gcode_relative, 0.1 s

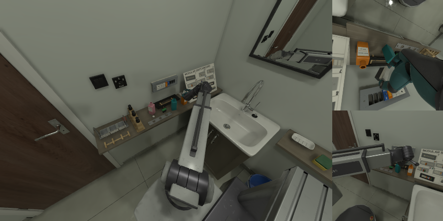R 529 -478 180, 94 -21 -26, -9 58 -81, 20, tips 16 17 122, 15 71 123, 7 32 70, -8 28 65, -17 31 56. Base. Camera 16 120 770, 55 -43 -72, -62 -79 0

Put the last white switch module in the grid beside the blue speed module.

G91 G1 X7.0 Y1.7 Z2.6 A-3.3 B-1.4 C3.1 S4.5
